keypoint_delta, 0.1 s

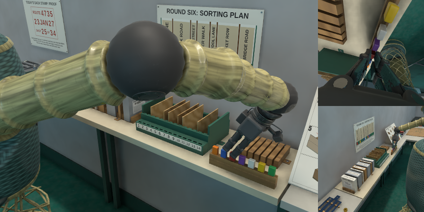R 219 502 800, -39 86 31, -63 -1 -78, 11. Base. Camera 585, -1 40 92, 100 3 0

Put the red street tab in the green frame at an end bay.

R501488500492499491506499507 B500500500
